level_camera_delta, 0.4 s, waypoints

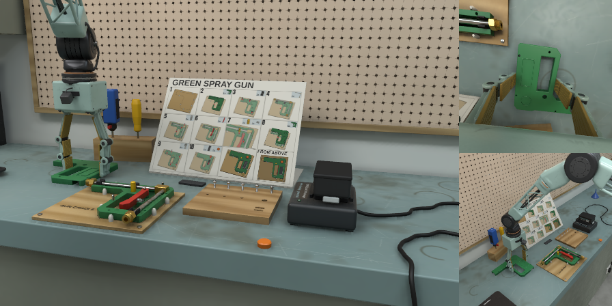R -405 324 1141, 0 100 0, -96 0 29, 107. Camera 349, 0 24 97, 100 -1 0

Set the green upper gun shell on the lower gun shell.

R501485499500500500490
